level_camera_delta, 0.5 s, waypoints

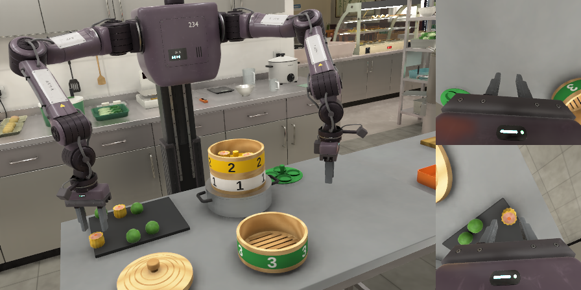R -388 510 864, 0 100 0, -99 0 13, 48. L 303 479 1002, 0 100 0, -38 0 -92, 33. Base. Camera 584, -3 33 94, 100 8 0

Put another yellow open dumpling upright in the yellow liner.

R500541500500500500500 L500500500500500500500 B500500500
